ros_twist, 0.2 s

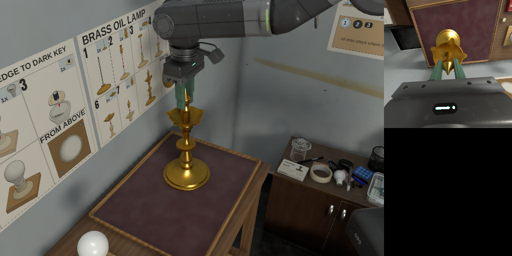R 557 -350 261, 0 -1 -100, 61 80 0, 27. Camera 615 351 693, -9 -80 -59, -99 11 0

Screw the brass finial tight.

twist: {linear: {x: 0.003, y: 0.001, z: 0.000}, angular: {x: 0.04, y: -0.01, z: -2.06}}
gripper: {position: 0.000}
